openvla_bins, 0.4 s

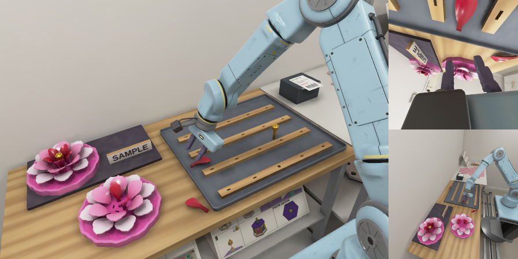R -12 52 815, -41 75 52, 65 64 -40, 36. Base. Camera 615, -8 -81 -59

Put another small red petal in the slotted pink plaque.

165 120 154 87 154 158 127 128 128 128
